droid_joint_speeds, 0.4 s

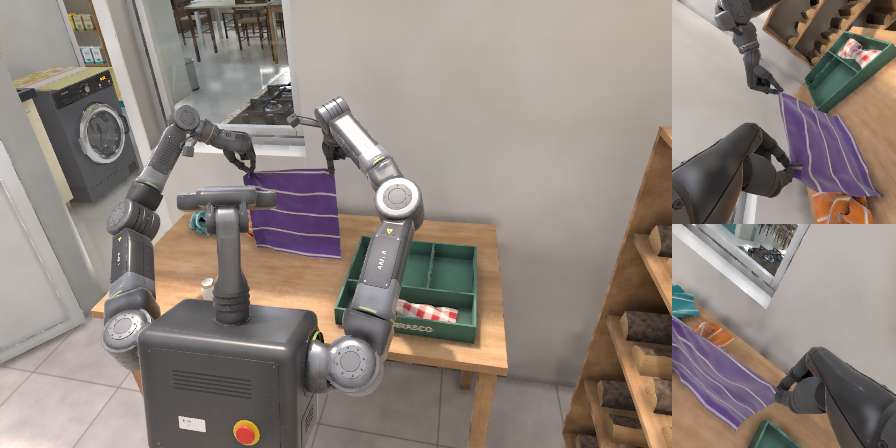R joints 143 13 -95 53 96 -79 38, 692 -60 1043, -1 8 -100, 100 9 0, 0, tips 13 41 125, 17 50 125, 7 45 63, -10 43 56, -22 41 51. L joints 125 30 -61 49 109 -86 -59, 691 186 1040, 34 -13 -93, -14 97 -18, 0, tips 16 -40 123, 17 -54 124, 7 -45 63, -10 -43 56, -22 -42 51. Torso joints 90. Base. Camera -451 -347 1605, 82 21 -53, 20 -98 -6

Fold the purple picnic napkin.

[0.02, 0.05, 0.01, 0.11, -0.01, -0.01, 0.06, 1.00, 0.000, 0.000, 0.000, 0.000, 0.000, 0.000, 0.000, 0.000, 0.000, 0.000, 0.000, 0.000, 0.000, 0.000, 0.000, 0.03, 0.07, -0.10, 0.12, 0.09, 0.06, 0.05, 1.00, 0.000, 0.000, 0.000, 0.000, 0.000, 0.000, 0.000, 0.000, 0.000, 0.000, 0.000, 0.000, 0.000, 0.000, 0.000, -0.001, 0.000, 0.000, 0.000]
